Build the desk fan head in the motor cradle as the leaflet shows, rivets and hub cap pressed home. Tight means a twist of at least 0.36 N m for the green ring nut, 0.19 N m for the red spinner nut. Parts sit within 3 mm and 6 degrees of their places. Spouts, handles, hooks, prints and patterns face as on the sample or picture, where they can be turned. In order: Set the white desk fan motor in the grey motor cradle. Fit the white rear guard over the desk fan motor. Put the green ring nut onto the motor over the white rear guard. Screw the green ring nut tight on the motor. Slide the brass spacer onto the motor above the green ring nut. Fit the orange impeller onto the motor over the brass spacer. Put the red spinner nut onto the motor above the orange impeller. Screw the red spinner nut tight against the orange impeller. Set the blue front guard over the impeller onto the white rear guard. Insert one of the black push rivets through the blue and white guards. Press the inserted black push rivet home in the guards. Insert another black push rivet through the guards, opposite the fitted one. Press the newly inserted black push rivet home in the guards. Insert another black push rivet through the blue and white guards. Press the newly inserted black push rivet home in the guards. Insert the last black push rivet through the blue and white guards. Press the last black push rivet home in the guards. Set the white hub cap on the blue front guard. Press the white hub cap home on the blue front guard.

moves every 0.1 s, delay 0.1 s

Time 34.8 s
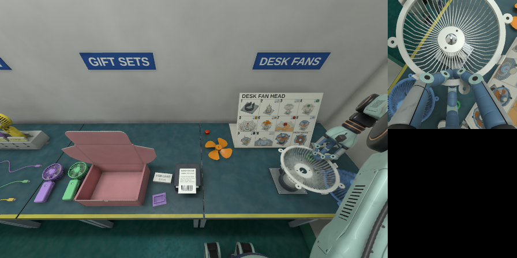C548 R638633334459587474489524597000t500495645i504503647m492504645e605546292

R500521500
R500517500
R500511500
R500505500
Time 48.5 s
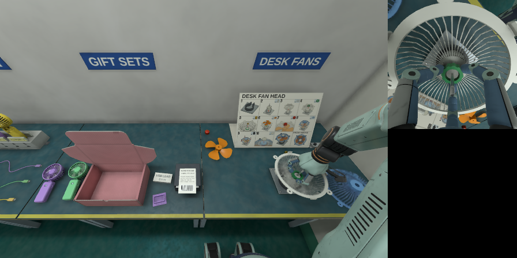C548 R620649322501600501400501492037t500473645i523513645m478513645e582520279

R500500500500552501500
R500501500500551500500
R500501500500551500500
R500500500500551500500
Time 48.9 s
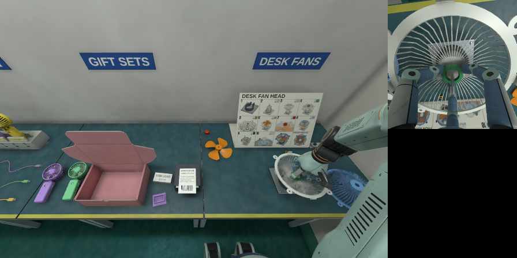C548 R621649322501600501424500565037t500473645i523513645m478513645e582520279

R500500500500551500500
R500500500500552500500
R500500500500552501500
R500501500500551501500
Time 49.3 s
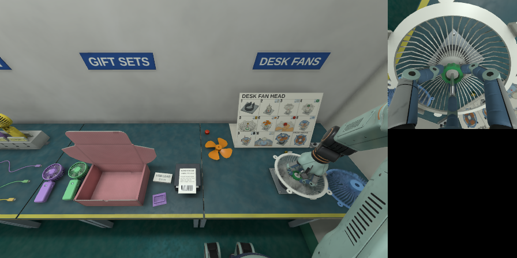C548 R621649322501600501492499600037t500473645i523514645m478513645e582520279

R500501500500552500500
R500500500500552500500
R500500500500552500500
R500500500500552500500
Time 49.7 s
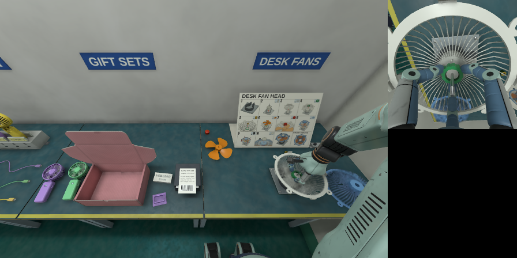C548 R621649322500600501564499577037t500473645i523514645m478513645e582520279

R500500500500551500500
R500500500500552500500
R500500500500551500500
R500500500500551500500
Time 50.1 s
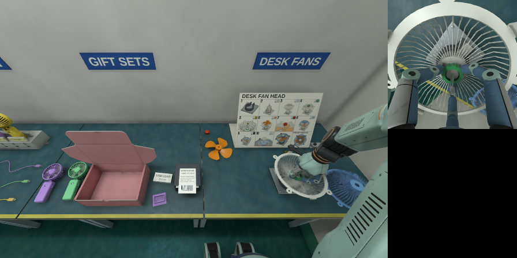C548 R621649322500600501600500509037t500473645i523513645m478513645e582520279

R500500500500552500500
R500500500500552500500
R500500500500552500500
R500500500499552500500
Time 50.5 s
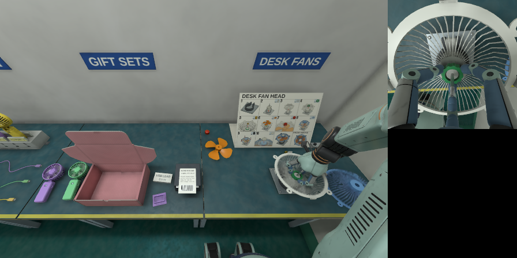C548 R620649322500600501578501437037t500473645i523513645m478513645e582520279

R500500500499551500500
R500500500500552500500
R500500500500551500500
R500500500500551500500
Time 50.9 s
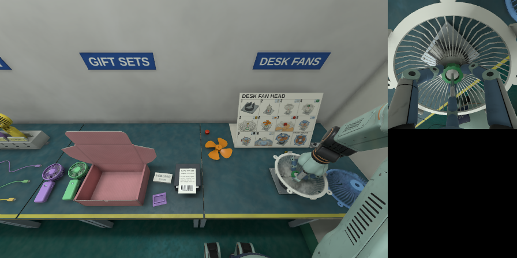C548 R620649322500600501510501401037t500473645i523513645m478513645e582520279

R500500500500548500500
R500500500500531500500
hold
hold
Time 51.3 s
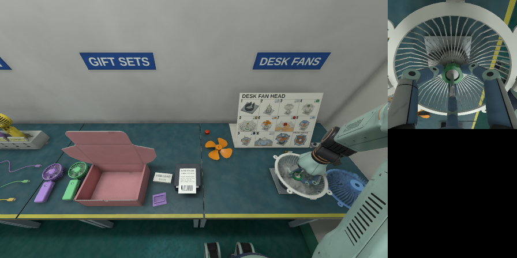C548 R620649322500600501448501414037t500473645i523514645m478513645e582520279

hold
Rt500516493i479486489m519488490
Rt500499500i499500500m501500500
Rt500498500i502501500m499501500
Rt500497500i503502500m497502500
Rt500497500i503502500m497502500
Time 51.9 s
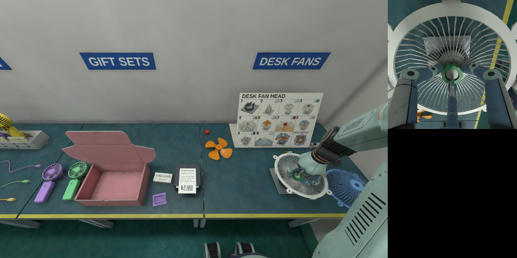C548 R620649322500600501447501415042t500470645i525515646m475514646e582520279

hold
Ri502501500m497502500
Rt500498500i502501500m497502500
Rt500498501i502501501
Rt500498501i502501501m498501501
Rt500498501
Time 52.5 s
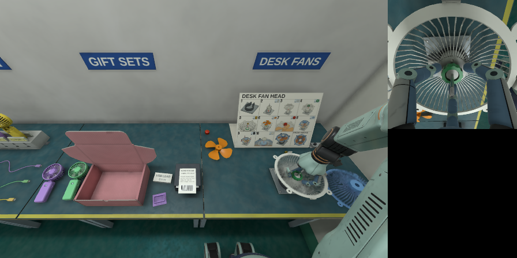C548 R620649322500600501447501415052t500466646i529517647m471517646e582520279

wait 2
R500500500500479500500
R500500500500457500500
R500500500500450500500
R500500500500448500500
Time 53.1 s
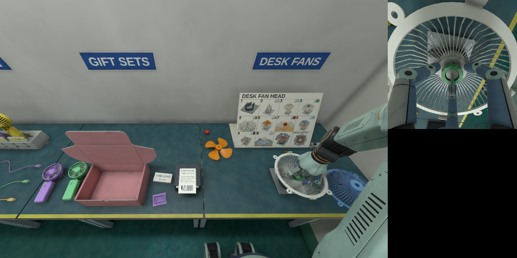C548 R620649322500600501476501403053t500465647i530517647m470518647e582520279

R500500500500448500500
R500500500500448500500
R500500500500449500500
R500500500500448500500
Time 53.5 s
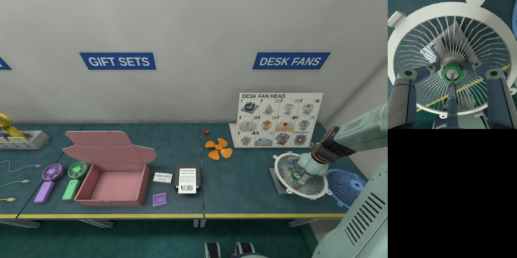C548 R620649322500600501551500414053t500465647i530517647m470518647e582520279

R500500500500449500500
R500500500500448500500
R500500500500449500500
R500500500500448500500
